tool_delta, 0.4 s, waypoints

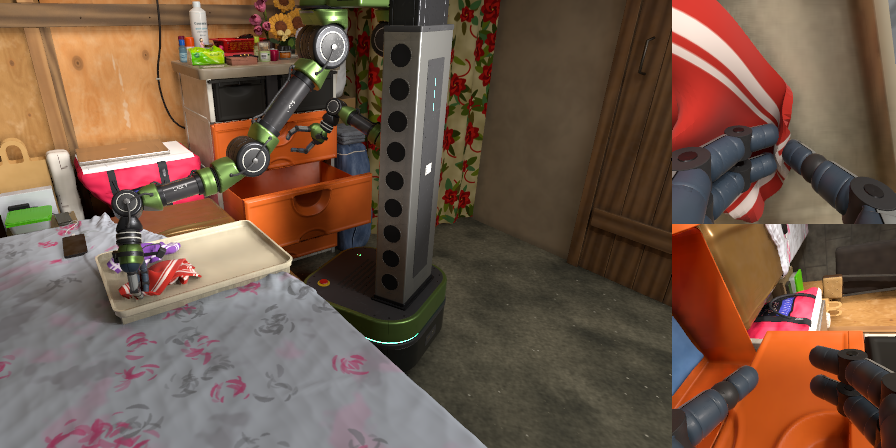R -185 487 1886, -94 31 -15, -31 -95 -5, 36, tips 0 -27 146, 12 26 146, -12 26 146. L -527 676 1052, -1 100 8, 19 8 -98, 1, tips 0 7 145, 12 -12 146, -12 -11 146. Base. Camera 1192, 0 41 91, 100 0 0

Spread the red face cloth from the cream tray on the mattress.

R500500500500500500501t500500500i500500500m500501500 L509488453502497495499t500471482i500522489m500522489 B500500500
